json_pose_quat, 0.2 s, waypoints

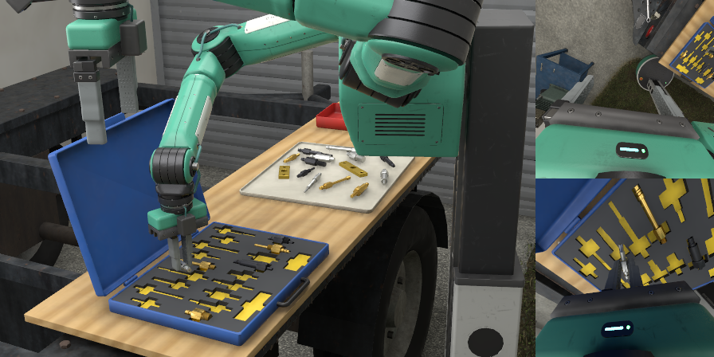R 477 24 75, -1 0 -100, -72 -70 1, 15. L 389 560 550, 0 0 -100, 0 -100 0, 110. Base. Camera 64 1437 827, 15 -92 -37, -99 -15 -4
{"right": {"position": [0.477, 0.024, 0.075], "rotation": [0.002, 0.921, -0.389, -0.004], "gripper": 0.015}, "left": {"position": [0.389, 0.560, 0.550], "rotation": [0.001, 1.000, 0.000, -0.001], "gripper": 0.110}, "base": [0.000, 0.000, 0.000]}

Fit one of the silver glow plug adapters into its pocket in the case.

{"right": {"position": [0.495, 0.052, 0.075], "rotation": [0.003, 0.949, -0.315, -0.004], "gripper": 0.000}, "left": {"rotation": [0.000, 1.000, 0.000, 0.000]}}
